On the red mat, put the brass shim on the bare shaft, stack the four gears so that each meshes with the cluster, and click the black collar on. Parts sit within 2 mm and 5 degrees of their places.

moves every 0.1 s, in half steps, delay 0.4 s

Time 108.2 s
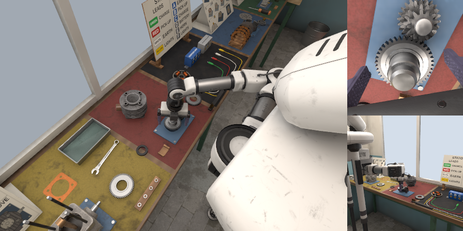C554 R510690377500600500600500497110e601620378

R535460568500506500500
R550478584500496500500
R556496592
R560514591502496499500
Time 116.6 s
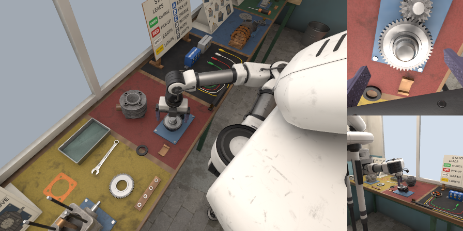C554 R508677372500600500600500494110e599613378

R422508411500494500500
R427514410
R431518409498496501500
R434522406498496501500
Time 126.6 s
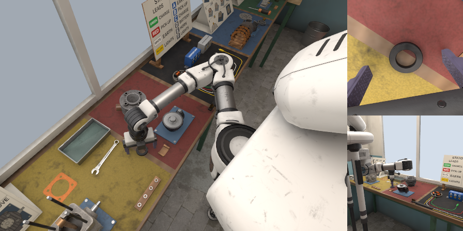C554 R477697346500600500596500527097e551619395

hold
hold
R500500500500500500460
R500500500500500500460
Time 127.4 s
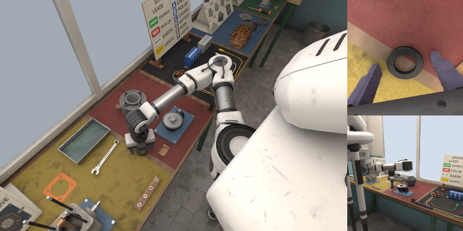C554 R477699346500600500596500527074e551621395

R500500500500500500490
R500500500500500500490
R503486503500500500490
R509464508500502500500
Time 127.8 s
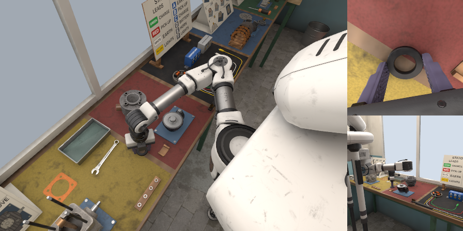C554 R477699346500600500596500527050e551621395

R520438517500508500500
R532422531500514500500
R544418541499516498500
R553420549499518498500e590466475
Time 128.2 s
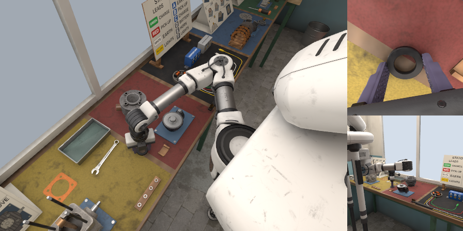C554 R477698347500600500596500527050e552621395

R561428555502518499500e598474470
R568438560502518499500
R572454562500518500500
R572474564500518500500
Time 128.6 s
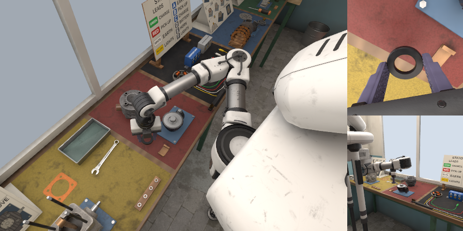C554 R485682354500600500598500517050e564612392

R570496561499518498500
R559518552500518497500
R541532538502514499500
R525536523
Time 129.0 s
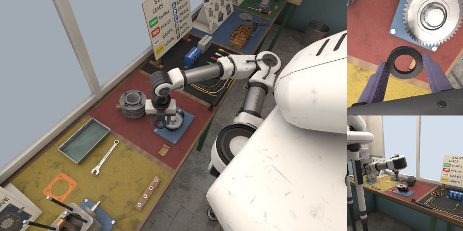C554 R499670366499600500600501504050e585608385

R512528511500504500500
R503514503500502500500
hold
hold
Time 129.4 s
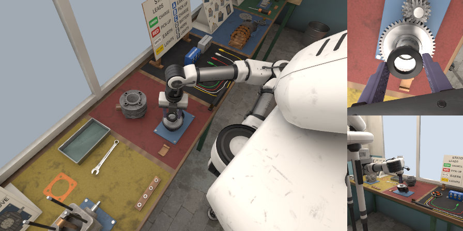C554 R509674376500600500600500493050e599611378

hold
R500502500
R499504498
R499510498
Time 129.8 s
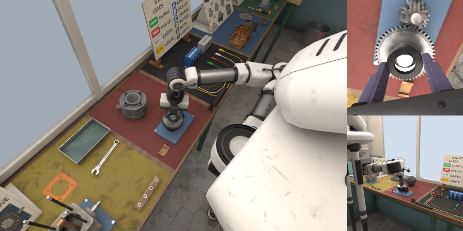C554 R510677377500600500600500492050e600613377

R502514499
R502518499
R500518500
R500518500
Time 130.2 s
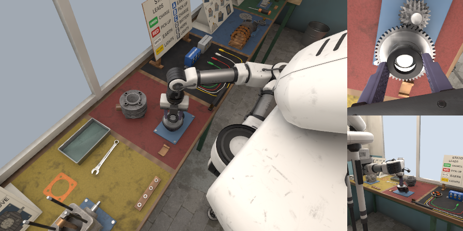C554 R510678377500600500600500492050e600613377

R500520500
R500520497
R500520497
R500520497
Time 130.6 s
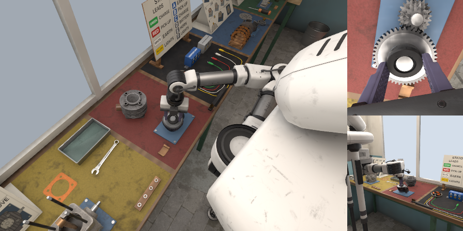C554 R510681377500600500600500492050e600615377

hold
R500510497
R500500497
R500494497
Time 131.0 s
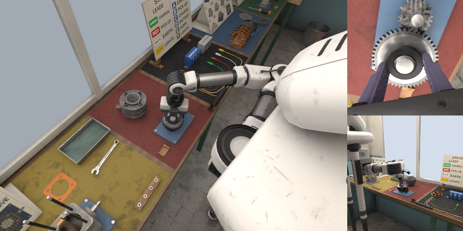C554 R510682377500600501600500492050e600615378

R500490497
R500488497
hold
hold
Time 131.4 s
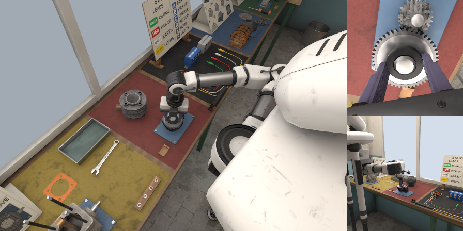C554 R510682377500600500600500492050e600615378

R500488497500500500540
hold
hold
hold
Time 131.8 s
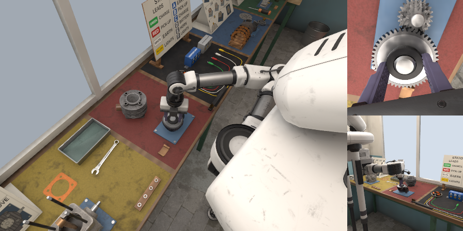C554 R510682377500600500600500492050e600615377

hold
hold
R500494500
R500480500
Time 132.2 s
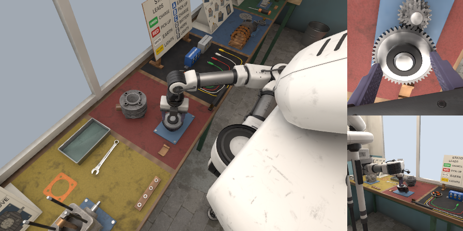C554 R510680376500600500600500492078e600614377

R500458500
R500434500
R499418498
R499408498
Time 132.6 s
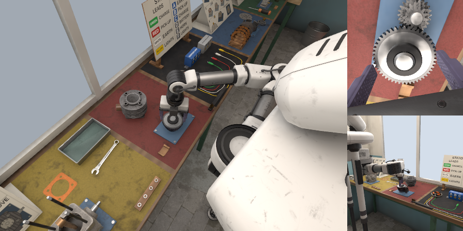C554 R510680376500600500600500492090e600614377

R499414498
R500426500
R500446500499498498500
R500466500
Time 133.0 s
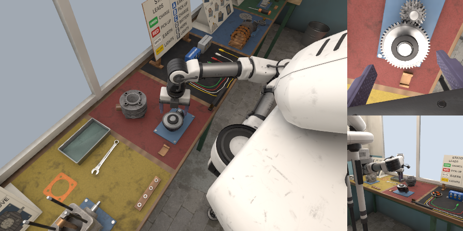C554 R510665376500600500600500492090e601608376

R500484500
hold
hold
hold
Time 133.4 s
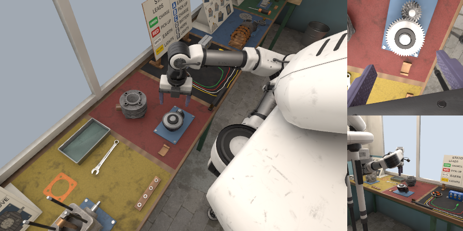C554 R510651377500600500600500493090e600602374

hold
hold
hold
hold
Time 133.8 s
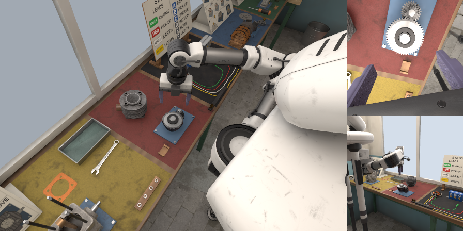C554 R510650377500600500600500493090e600601374

hold
hold
hold
hold
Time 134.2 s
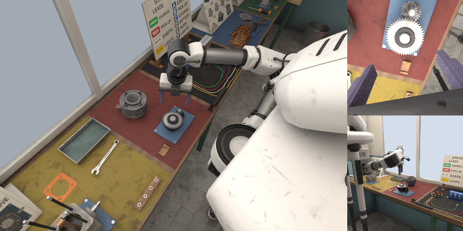C554 R510650377500600500600500493090e600601374

hold
hold
hold
hold
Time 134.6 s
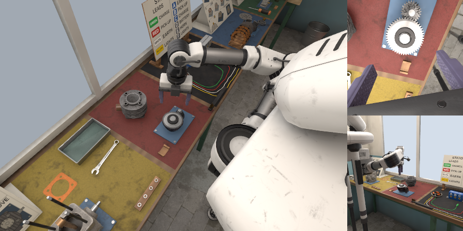C554 R510650377500600500600500493090e600601374

hold
hold
hold
hold
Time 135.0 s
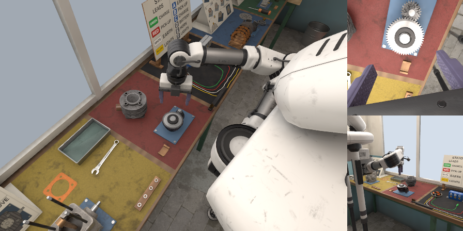C554 R510650377500600500600500493090e600601374

done
